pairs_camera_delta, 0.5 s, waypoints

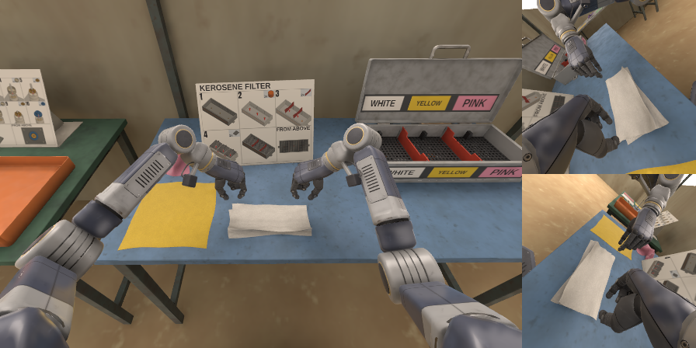R 130 67 703, 0 71 71, -100 -7 7, 13, tips 15 27 124, 15 66 125, 7 44 74, -10 40 66, -21 39 59. L -84 65 697, 0 70 71, -99 10 -10, 13, tips 15 -27 125, 15 -67 126, 6 -43 74, -10 -40 66, -22 -39 59. Base. Head 0 45. Camera 617, 0 -70 -71

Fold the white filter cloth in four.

R: position x=-5 y=+21 z=+33 rotation rx=+0.1 ry=-3.0 rz=-3.0 grip=+1 thumb thumb_x=+0 thumb_y=+0 thumb_z=+0 index index_x=+0 index_y=+0 index_z=+0 middle middle_x=+0 middle_y=+0 middle_z=+0 ring ring_x=+0 ring_y=+0 ring_z=+0 little little_x=+0 little_y=+0 little_z=+0 | L: position x=+13 y=+15 z=+38 rotation rx=-0.1 ry=+6.5 rz=+6.6 grip=+1 thumb thumb_x=+0 thumb_y=+0 thumb_z=+0 index index_x=+0 index_y=+0 index_z=+0 middle middle_x=+0 middle_y=+0 middle_z=+0 ring ring_x=+0 ring_y=+0 ring_z=+0 little little_x=+0 little_y=+0 little_z=+0 | base forward=+0 left=+0 turn_left=+0.0
